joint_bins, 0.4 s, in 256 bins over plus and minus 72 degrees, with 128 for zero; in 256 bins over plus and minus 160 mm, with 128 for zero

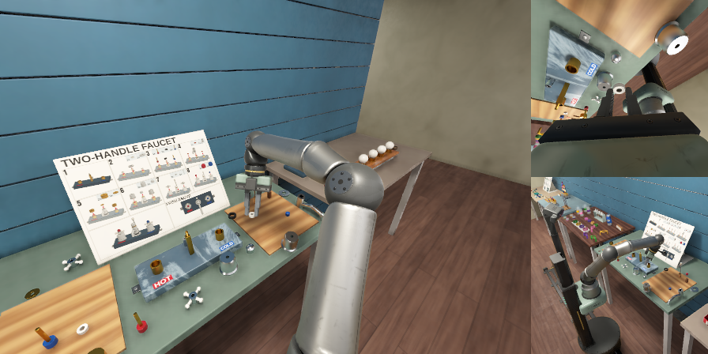R joints -109 -41 -113 82 -19 99 47, 456 -206 161, -28 32 -91, -76 -64 0, 21. Torso joints 377. Base. Camera 3 94 595, 68 -54 -49, -62 -79 0

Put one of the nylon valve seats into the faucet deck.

114 132 129 134 135 121 143 0 128 128 128 128
